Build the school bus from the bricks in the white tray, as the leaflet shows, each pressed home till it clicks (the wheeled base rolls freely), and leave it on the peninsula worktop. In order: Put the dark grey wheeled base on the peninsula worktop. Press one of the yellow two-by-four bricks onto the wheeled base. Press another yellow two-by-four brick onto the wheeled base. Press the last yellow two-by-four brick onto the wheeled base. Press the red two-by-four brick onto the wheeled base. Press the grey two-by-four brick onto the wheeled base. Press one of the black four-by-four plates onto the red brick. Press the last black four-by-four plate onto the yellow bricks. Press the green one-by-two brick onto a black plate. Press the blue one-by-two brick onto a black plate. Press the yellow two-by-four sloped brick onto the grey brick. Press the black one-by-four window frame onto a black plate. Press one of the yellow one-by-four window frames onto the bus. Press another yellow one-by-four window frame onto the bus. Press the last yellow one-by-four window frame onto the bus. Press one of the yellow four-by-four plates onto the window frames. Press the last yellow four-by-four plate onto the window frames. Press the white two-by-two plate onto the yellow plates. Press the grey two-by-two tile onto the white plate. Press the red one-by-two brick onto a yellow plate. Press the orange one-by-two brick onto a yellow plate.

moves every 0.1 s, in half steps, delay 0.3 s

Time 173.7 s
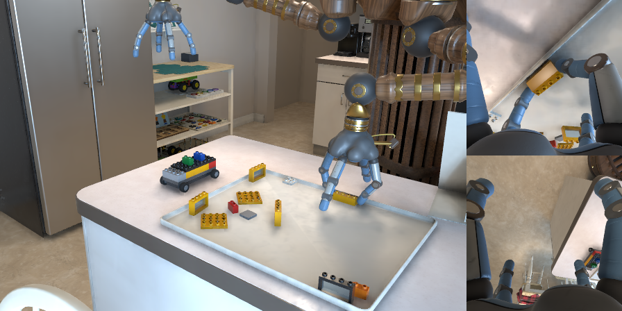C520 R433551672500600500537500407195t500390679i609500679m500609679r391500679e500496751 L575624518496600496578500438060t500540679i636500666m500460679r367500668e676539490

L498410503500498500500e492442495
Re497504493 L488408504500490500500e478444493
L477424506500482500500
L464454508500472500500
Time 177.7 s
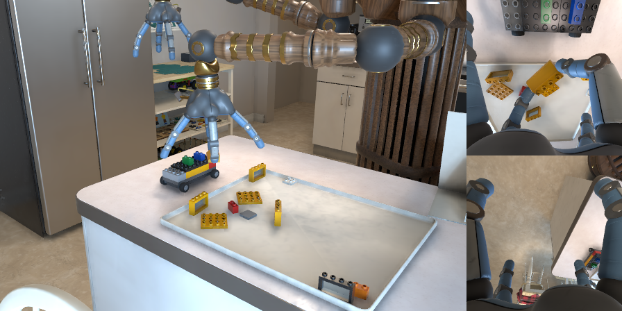C520 R433551672500600500537500407195t500390679i609500679m500609679r391500679e500495751 L485600534507600502486499599060t500540679i632500668m500460679r368500668e580527505

L457500508499464502500e454502537
L456498509499464502500e456504538
L456500509501466503500e455506540
L455500507501466503500
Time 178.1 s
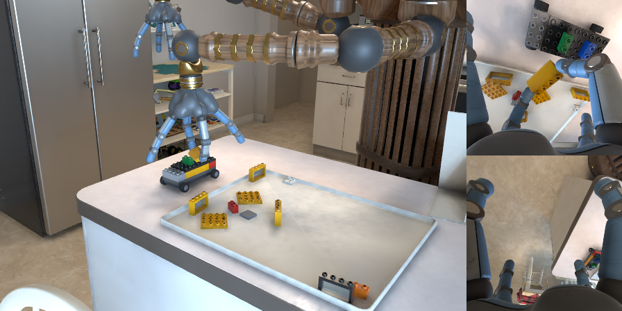C520 R433551672500600500537500407195t500390679i609500679m500609679r391500679e500495751 L473601536506600503455500589060t500540679i632500668m500460679r368500668e571527511

L458504506499466502500
L470512506499474502500
L481516504499482502500
L492510502
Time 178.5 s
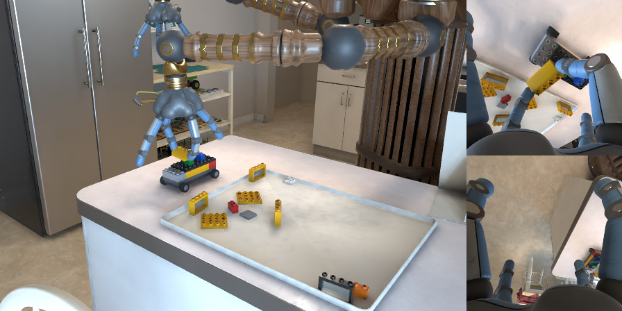C520 R433551672500600500537500407195t500390679i609500679m500609679r391500679e501496751 L462601537505600505432499574060t500540679i632500668m500460679r368500668e563528519

L500502500499498502500
hold
hold
hold
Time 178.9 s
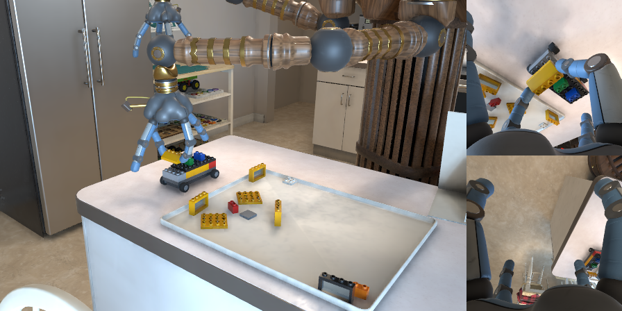C520 R433551672500600500537500407195t500390679i609500679m500609679r391500679e501496752 L456604539504600505422500563060t500540679i632500668m500460679r368500668e559530524

hold
hold
L506498499
hold
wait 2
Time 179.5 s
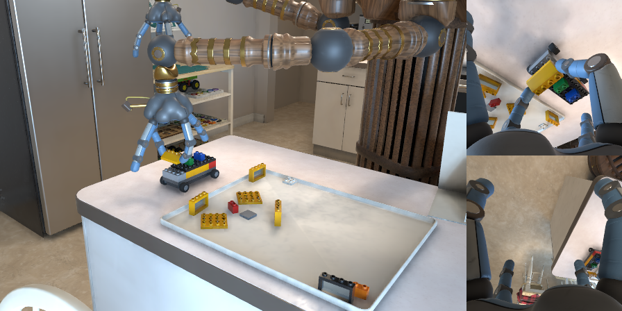C520 R433551672500600500537500407195t500390679i609500679m500609679r391500679e501496751 L456604539503600505422499563060t500540679i632500668m500460679r368500668e559530524

L504510498
L503524499
L503530499
L504528501
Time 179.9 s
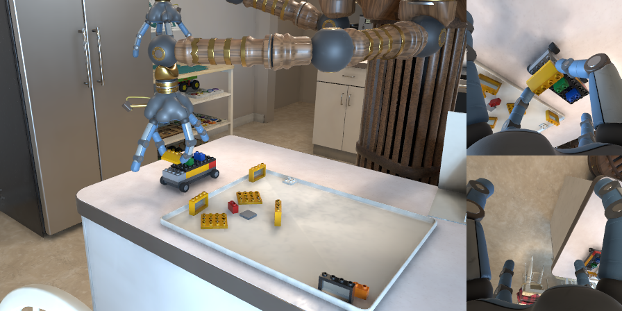C520 R433551672500600500537500407195t500390679i609500679m500609679r391500679e501496752 L457604538503600505422499563060t500540679i632500668m500460679r368500668e559530523

L504518501
L504506501
hold
hold
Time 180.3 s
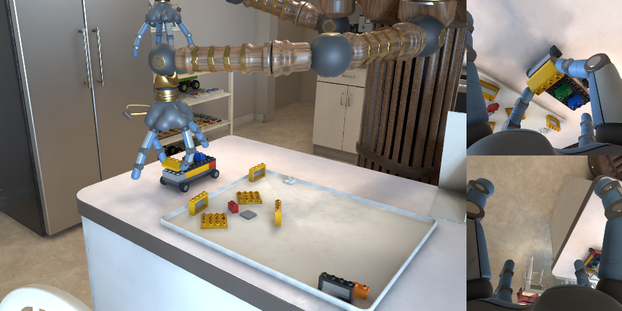C520 R433551672500600500537500407195t500390679i609500679m500609679r391500679e501496751 L456609538503600505422500563060t500540679i632500668m500460679r368500668e559533524

hold
L504500501
Le492500509
hold
hold
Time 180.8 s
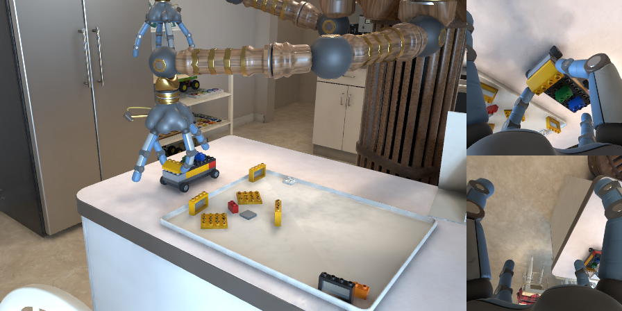C520 R433551672500600500537500407195t500390679i609500679m500609679r391500679e501496752 L457611538503600505422499563060t500540679i632500668m500460679r368500668e559534524

L503498499
hold
L504502501
hold
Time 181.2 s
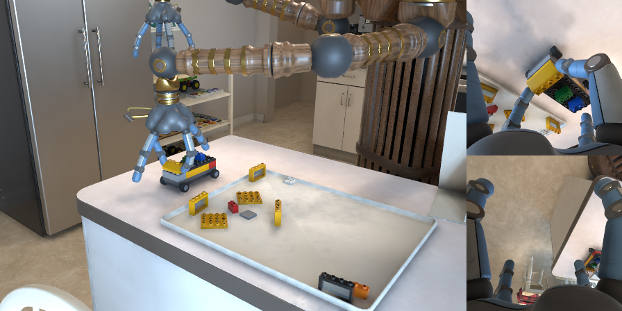C520 R433551672500600500537500407195t500390679i609500679m500609679r391500679e501496751 L457611539503600505422499563060t500540679i632500668m500460679r368500668e559533523

hold
hold
hold
hold
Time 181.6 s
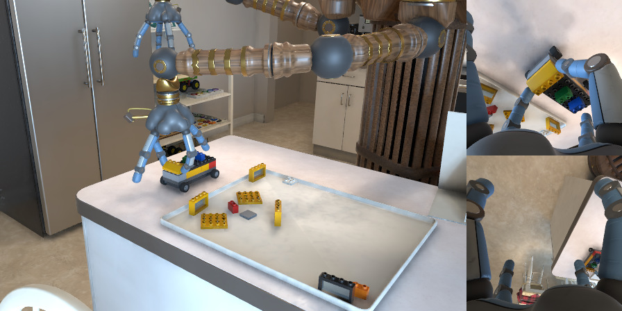C520 R433551672500600500537500407195t500390679i609500679m500609679r391500679e501496751 L457612539503600505422499563060t500540679i632500668m500460679r368500668e559534523

hold
L501498498505500496500
L502500497510500492500
L499500497515500488500
L499500497519500486500
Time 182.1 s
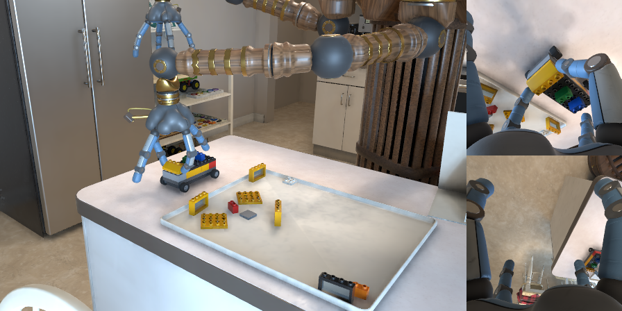C520 R433551672500600500537500407195t500390679i609500679m500609679r391500679e501496751 L457612539503600505422499563060t500540679i632500668m500460679r368500668e559534523

L501500498516500487500
L503500499511500490500
hold
hold
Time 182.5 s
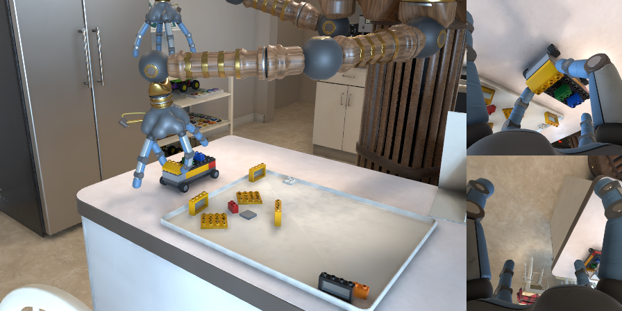C520 R433551672500600500537500407195t500390679i609500679m500609679r391500679e501496751 L456612538512598516422499563060t500540679i632500668m500460679r368500668e553536531

L507498500500500500500
hold
hold
hold
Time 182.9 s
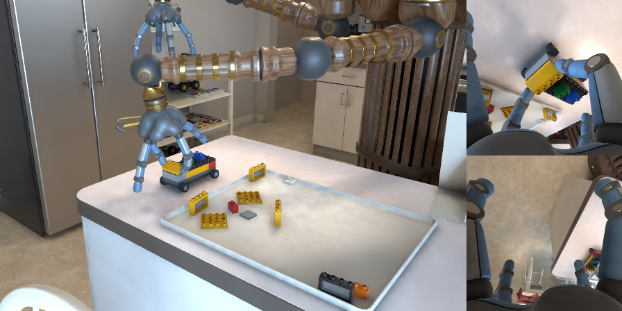C520 R433551672500600500537500407195t500390679i609500679m500609679r391500679e501496751 L456612538516596521422499563060t500539679i632500668m500460679r368500668e550537537

hold
hold
L507500500
hold
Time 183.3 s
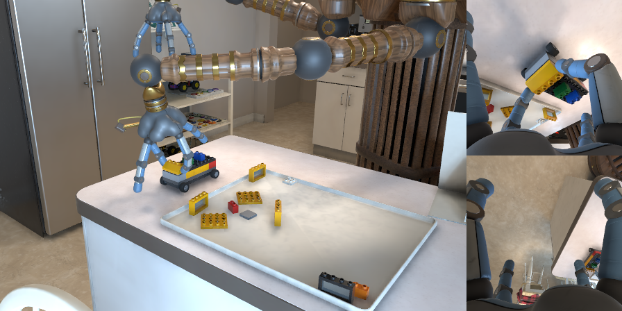C520 R433551672500600500537500407195t500390679i609500679m500609679r391500679e501496751 L456612538516596521422499563060t500539679i632500668m500460679r368500668e549537537

hold
Lt500493497i501500499m500508498
Lt500484493i499500500m500522492
Lt500473487i497500502m500536482r504500502
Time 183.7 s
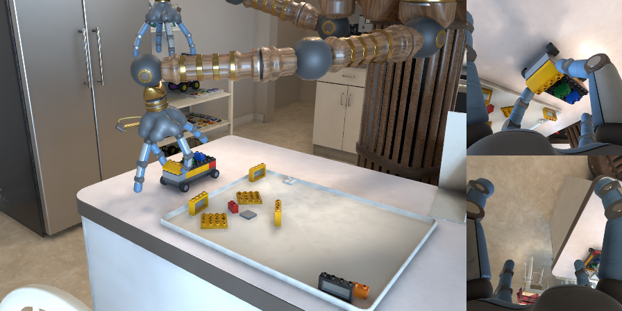C520 R433551672500600500537500407195t500390679i609500679m500609679r391500679e501496751 L457612538516596521422499563060t500540679i632500668m500460679r368500668e550537536

L506498502t500469483i492500505m500543475r508500505
Li492500505r508500505
L506504499i492500505r508500505
L506512499i493500504r508500504
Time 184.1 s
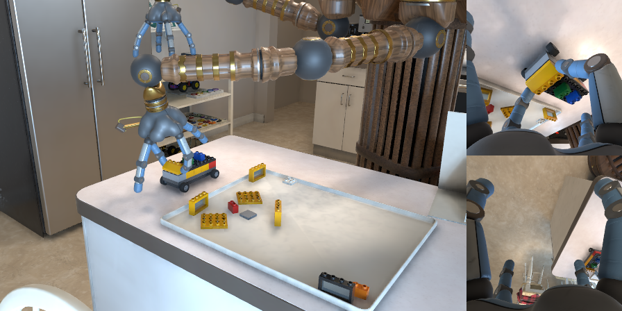C520 R433551672500600500537500407195t500390679i609500679m500609679r391500679e501496751 L457612538516596521422499563058t500539678i631500668m500461679r368500668e550537536

L507516500i494500503
L507522500r505500502
L506528499
L506532499i497500501
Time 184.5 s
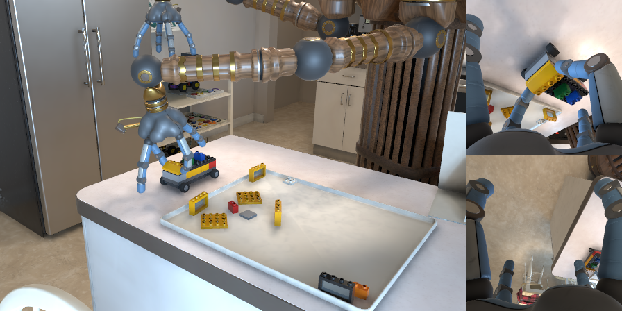C520 R433551672500600500537500407195t500390679i609500679m500609679r391500679e501496751 L457612538516596521422499563056t500537678i622500674m500461678r378500674e550537537

hold
L506526499
L506518499
L507506500
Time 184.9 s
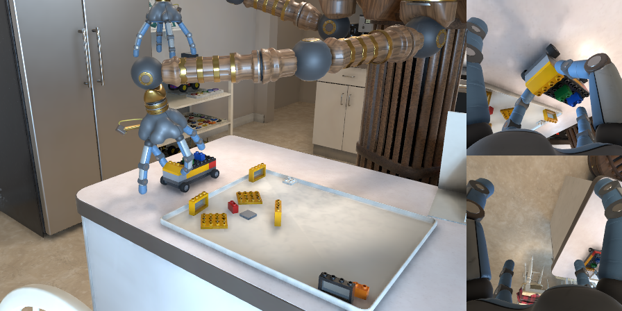C520 R433551672500600500537500407195t500390679i609500679m500609679r391500679e500496751 L457613539516596521422499563056t500537677i617500677m499462677r383500676e549538538

L507500500
L507496500500500500500e490492512
L507494500e490492515
hold
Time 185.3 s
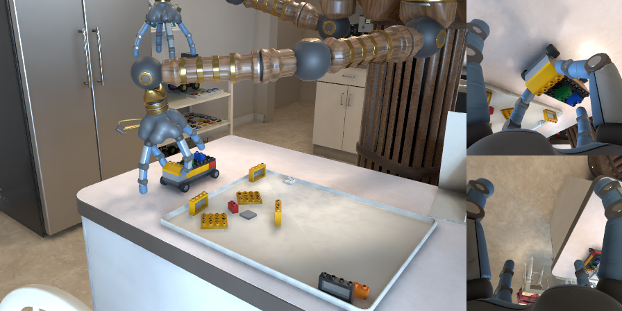C520 R433551672500600500537500407195t500390679i609500679m500609679r391500679e500496751 L457613538516596521422499563056t500537677i615500677m499462678r383500676e549538538

hold
Lt500471485m500543475r501500501
hold
hold
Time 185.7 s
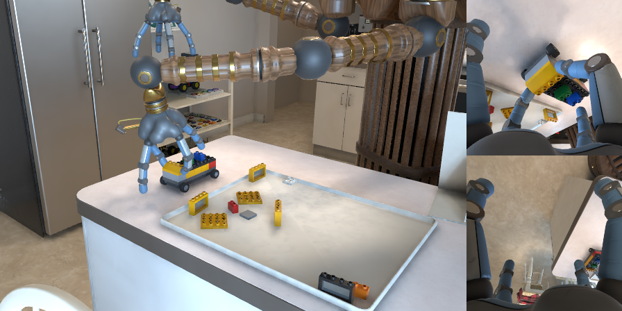C520 R433551672500600500537500407195t500390679i609500679m500609679r391500679e501496752 L457613538517596521422500563056t500537677i615500677m500461678r383500676e550537537

hold
Lt500482492m500528487
Lt500497499m500505499
Lt500501500m500499500
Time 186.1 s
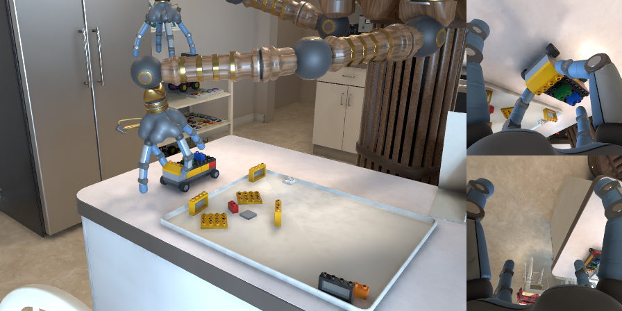C520 R433551672500600500537500407195t500390679i609500679m500609679r391500679e501495752 L457613538516596521422500563056t500537677i615500677m500461678r384500677e550537537

Lt500501500m500499500
Lt500501499m500499499
Lt500501499m500498499
Lt500502499
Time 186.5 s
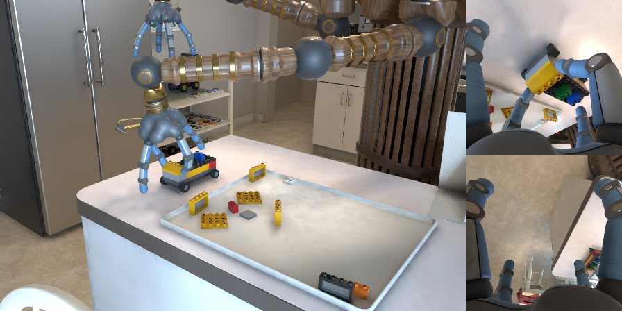C520 R433551672500600500537500407195t500390679i609500679m500609679r391500679e501495752 L457613538517596521422500563060t500540678i615500677m500460679r384500677e550537537

Lm500498500
Lt500501501i510500495m500498501r490500495
Lt500502502i517500491m500498501r483500491
Lt500502501i517500490r481500489
Li516500489r485500490
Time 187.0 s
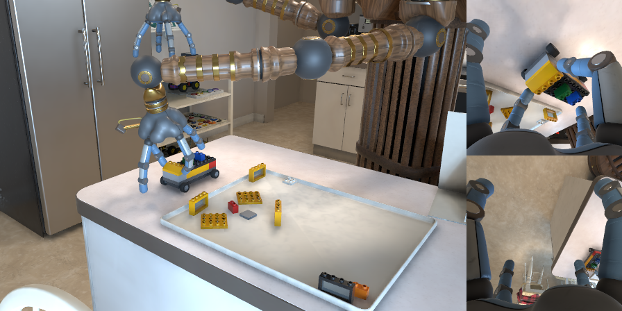C520 R433551672500600500537500407195t500390679i609500679m500609679r391500679e501495752 L457613538516596521422500563065t500542677i615500677m500457678r384500677e550537537

Lt500501500i514500490r489500491
L506490502i510500492m500499500r491500492
L506468502i506500495r493500494
L511448490499504502500t500496500i503500497m500504500r495500496
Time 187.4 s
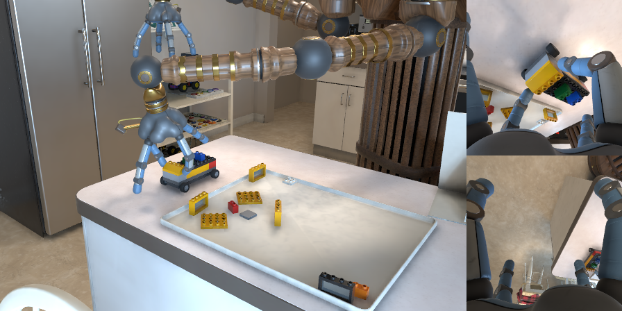C520 R433551672500600500537500407195t500390679i609500679m500609679r391500679e501495752 L457613538516596521422500563069t500544678i637500665m500456679r363500665e550537537

L531442467499512502500t500491500m500511500
L548452445499518502500t500489500m500512500
Re493508488 L561474425498524503500t500489500m500512500e540486450
L567494415498530503500t500489500m500513500e548490445
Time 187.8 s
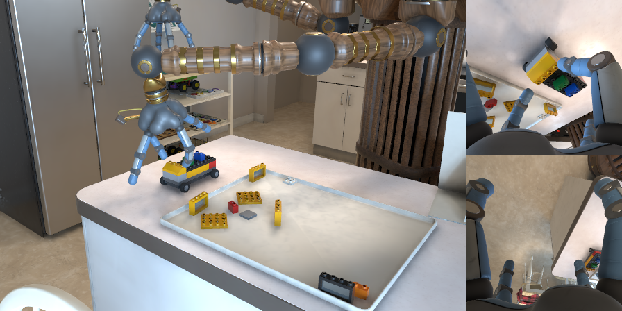C520 R433551672500600500537500407195t500390679i609500679m500609679r391500679e501495752 L458605537516597520424500565065t500542679i645500658m500457679r354500658e551534535

L569500412498530503500t500496500m500503499
L567498415498530503500t500490495i497500503m500516492r503500502
L569498416498530503500t500497500i501500500m500504500r501500500
L569500416498530503500m500501502r499500499e552496457
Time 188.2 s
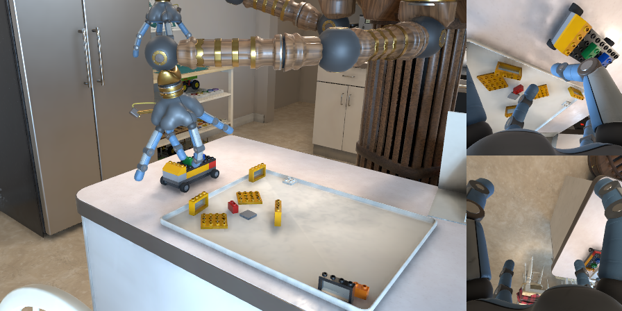C520 R433551672500600500537500407195t500390679i609500679m500609679r391500679e501496751 L469601522517597515436499577039t500529679i645500658m500471679r354500657e562529520

L567500415497530505500t500500503m500497504
L567500415497530505500t500494497i498500502m500510495r501500502
L569502416498530503500t500499500i499500500m500501500r500500501
L567500415498530503500e553498470
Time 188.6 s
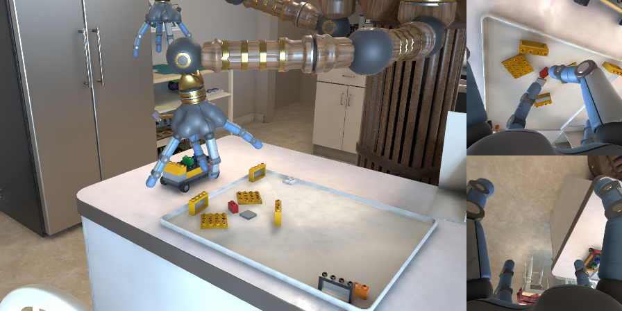C520 R433551672500600500537500407195t500390679i609500679m500609679r391500679e501496751 L485601501516598508459499591027t500524678i646500657m500477678r354500657e577529507

L567498415499528504500i502500498e555496471
L567498415499528504500i503500497r499500499e554498476
L569500416498530506500i503500497e554500476
L567498415498530506500i505500496e552502479
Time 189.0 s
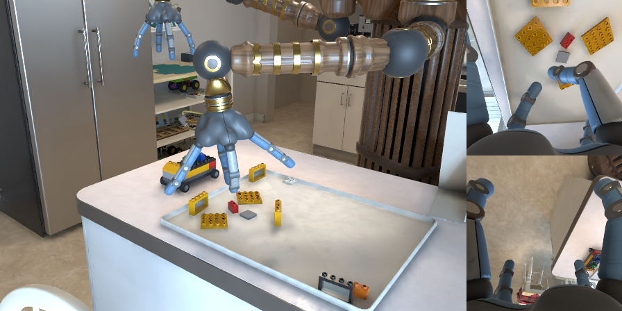C520 R433551672500600500537500407195t500390679i609500679m500609679r391500679e500496751 L499601481514599503481500598024t500522678i642500661m500479678r355500658e592528497

L567498415499530504500i503500497e549504484
L566500417499530504500e545506486
L567500415499530504500i505500496e544506488
L569498416501530506500i503500497e540506490
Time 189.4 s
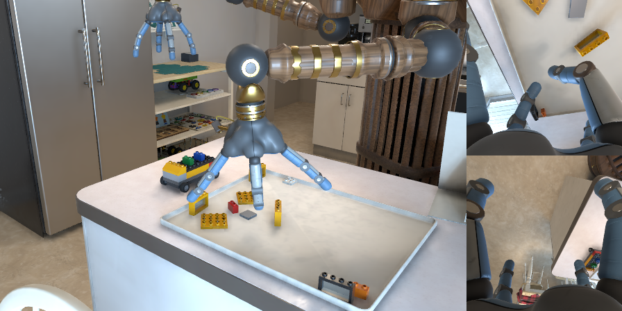C520 R433551672500600500537500407195t500390679i609500679m500609679r391500679e500496751 L514601462510600500504500600025t500523679i642500661m500478679r354500658e607527491

L569498416501528506500e534504491
L566500417501528506500i505500496e525504495
L566498417499530504500i505500496e519504496
L564502420499530504500e513508499
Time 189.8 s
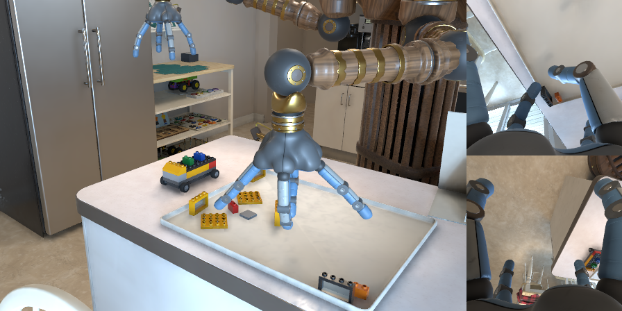C520 R433551672500600500537500407195t500390679i609500679m500609679r391500679e500496751 L528601442505600499528499596025t500523679i642500661m500478679r354500658e619528488

L556512432499526504500
L544522447501520503500i501500499
L526530471
L508528491497504501500
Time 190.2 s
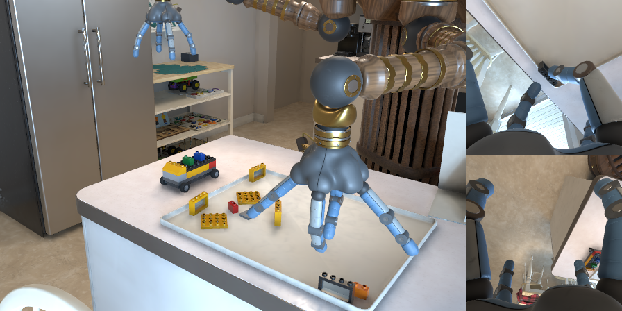C520 R433551672500600500537500407195t500390679i609500679m500609679r391500679e500496751 L541602425502600500546500589025t500523679i645500659m500478679r354500658e626529486

L502516501
hold
hold
hold
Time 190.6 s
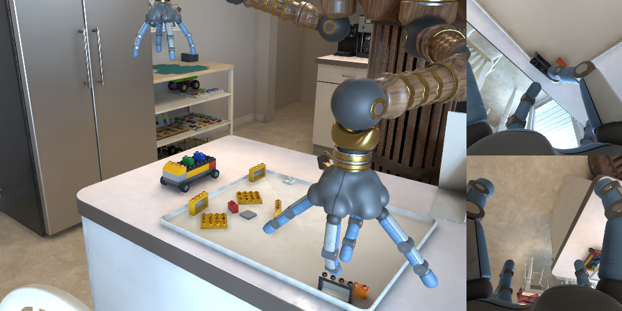C520 R433551672500600500537500407195t500390679i609500679m500609679r391500679e500496751 L547609417500600500555500583025t500523679i646500658m500478679r354500658e626533486

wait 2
L499496504
L498494506
L498494506
hold
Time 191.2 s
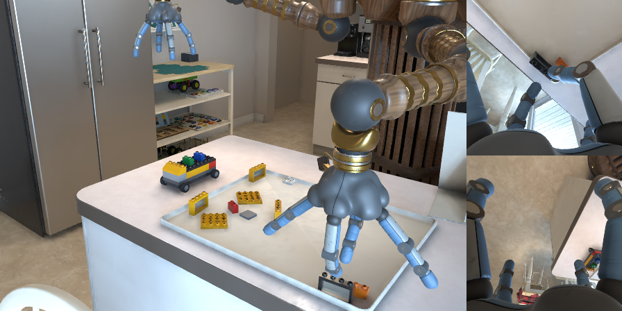C520 R433551672500600500537500407195t500390679i609500679m500609679r391500679e500496751 L547609417500600500555500584025t500523679i646500658m500478679r354500658e627533486

hold
L501512503
L499528504
L499532504
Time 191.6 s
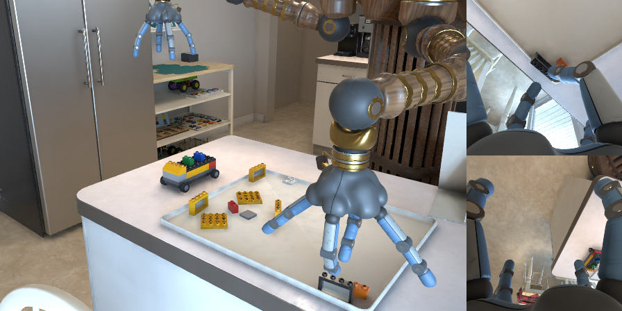C520 R433551672500600500537500407195t500390679i609500679m500609679r391500679e500496751 L546609418500600499555500584025t500523679i646500658m500478679r354500658e626533486

L501528503500500500500
L502524504e483510504
L502518504
hold
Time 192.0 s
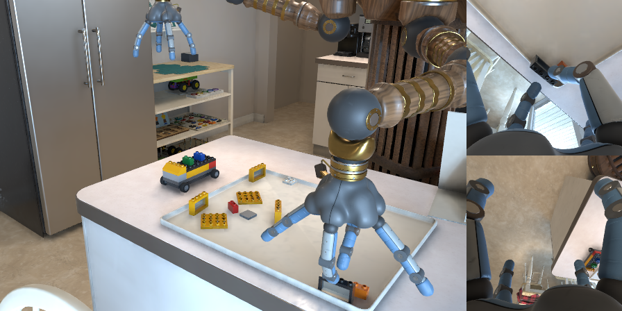C520 R433551672500600500537500407195t500390679i609500679m500609679r391500679e500496751 L546613418500600500555500584025t500523679i646500658m500478679r354500658e626536486

L502500504
Lt500498500m500502500
Lt500495500m500505500
hold
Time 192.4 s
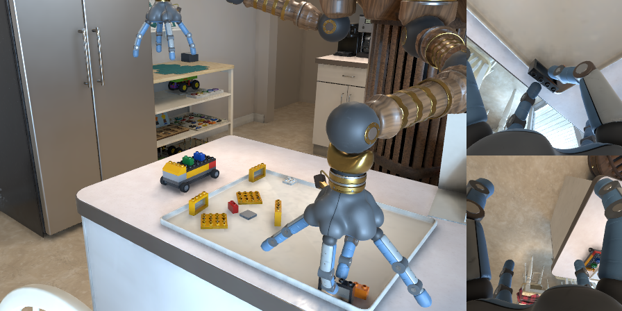C520 R433551672500600500537500407195t500390679i609500679m500609679r391500679e500496751 L546618418500600500555500584025t500523679i646500658m500478679r354500658e625538487

L501496503t500495500m500505500
Lt500495500m500505500
Lt500495500m500505500
Lt500499499m500503498
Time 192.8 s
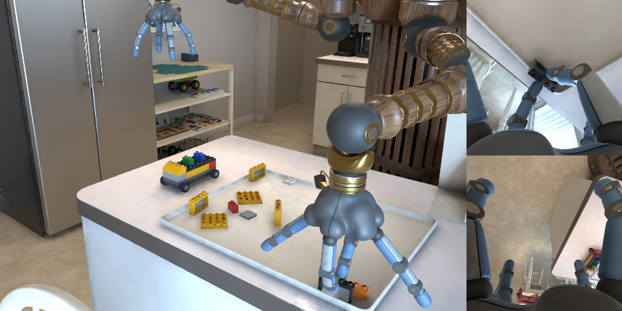C520 R433551672500600500537500407195t500390679i609500679m500609679r391500679e500496751 L546619418500600500555500584016t500518679i646500658m500482679r354500658e625538487

Lt500498497i496500503m500505496r505500504
Li494500505r508500506
Lt500495498i493500506m500506498r508500506
Li492500506r506500505
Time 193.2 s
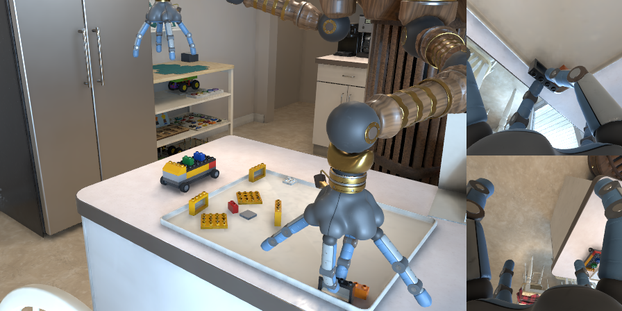C520 R433551672500600500537500407195t500390679i609500679m500609679r391500679e500496751 L546618418500600500555500584013t500516679i645500658m500484679r354500658e625538487

hold
Li496500503r505500504
L502494504i497500502m500507497
L502478504
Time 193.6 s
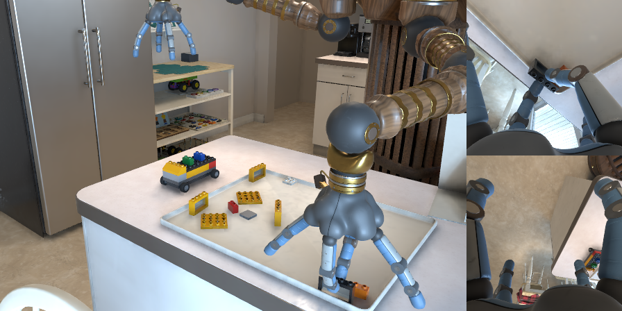C520 R433551672500600500537500407195t500390679i609500679m500609679r391500679e500496751 L546618418500600500555500584012t500516679i636500665m500484680r363500665e625538487

L501456503
L501426503
L500408507e487456498
Re497500493 L490406522e490452501
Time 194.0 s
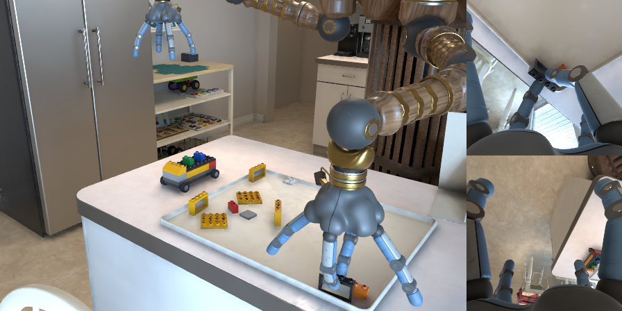C520 R433551672500600500537500407195t500390679i609500679m500609679r391500679e500496751 L546616418500600500555500584012t500516679i632500668m500485680r367500668e626537487

L476422541e492462502
L459456566e489478502
L444484583500502500500e482492502
L440500592e479506503
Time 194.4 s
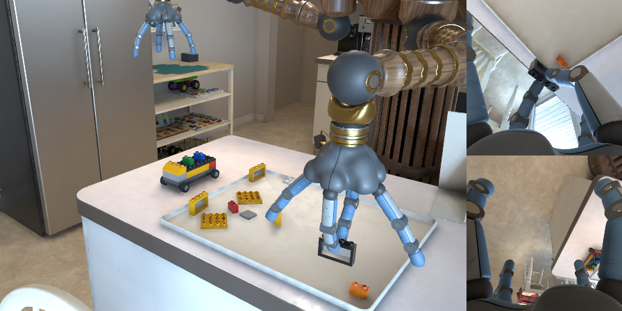C520 R433550672500600500537500407195t500390679i609500679m500609679r391500679e500495751 L545599419500600500555501584012t500516679i632500668m500485680r367500668e627528486

L440498592502502501500e478502505
L442498593502502501500e472500506
L443498592502502501500e461506505
L440498592502502501500e457508508
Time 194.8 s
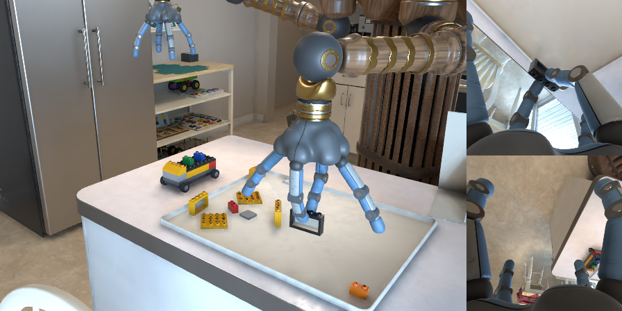C520 R433551672500600500537500407195t500390679i609500679m500609679r391500679e500496751 L532594438500600499556501583012t500516679i632500668m500485680r367500668e627525486

L440500592500502500500e455502511
L440500592499502502500e450504511
L440496592e446502513
L441496591502504501500e444500516
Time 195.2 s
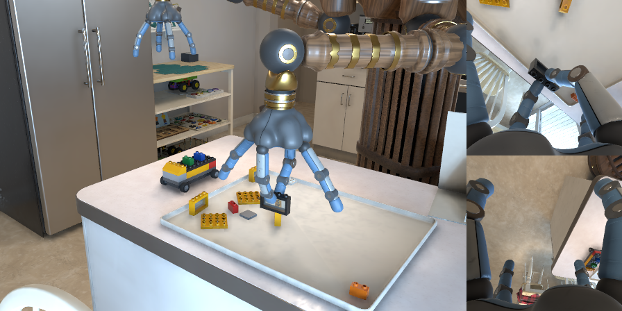C520 R433551672500600500537500407195t500390679i609500679m500609679r391500679e500495751 L519594458500600499557501582012t500516679i632500668m500485680r367500668e621525487

L444500590e440506518
L441498591e434504521
L440500592499502502500e437506523
L441500591e430506526
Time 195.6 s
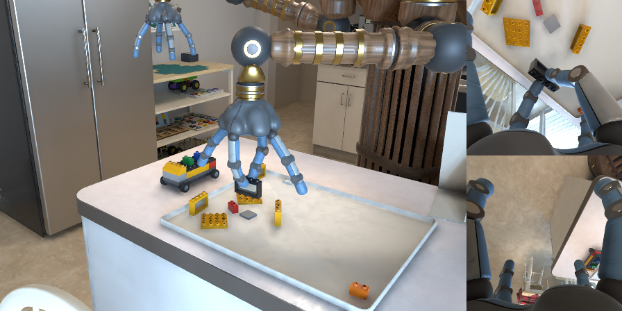C520 R433551672500600500537500407195t500390679i609500679m500609679r391500679e500496751 L507594476499600499558501581012t500516679i632500668m500485680r367500668e612524489

L441498591e433506530
L441498591502502501500e428506534
Re495510490 L443502592502504501500e427506536
L441498591e428502541
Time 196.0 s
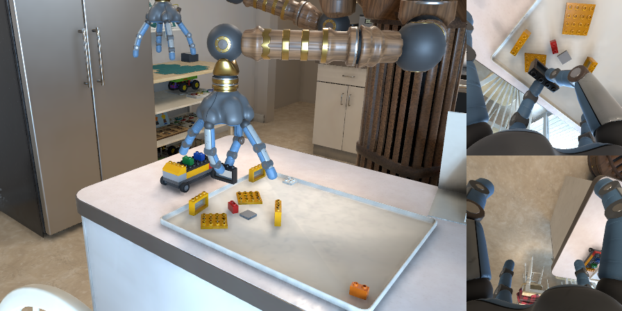C520 R433550672500600500537500407195t500390679i609500679m500609679r391500679e500495751 L492594498499600498559502581012t500516679i632500668m500485680r367500668e599524494

Re495510490 L442500589499502502500t500496499i499500500m501507496r501500501e426506547
L442496589e427498550
L444500590499502502500
L443496587
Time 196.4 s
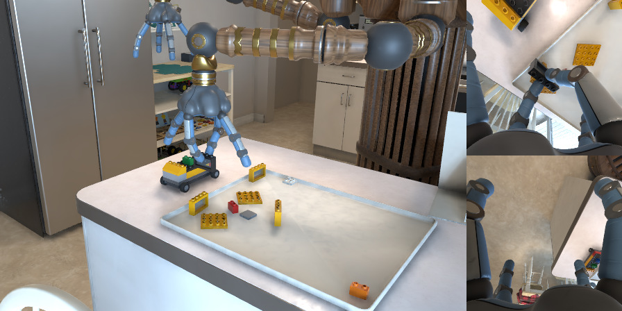C520 R433551672500600500537500407195t500390679i609500679m500609679r391500679e500495752 L480595516499600499560502580012t500516679i632500668m500485680r367500668e585525501

L450504580m499506497r499500499
L466512556501502503500e450506544
L481518533e467510529
L494510513t500495497m500506497r501500500
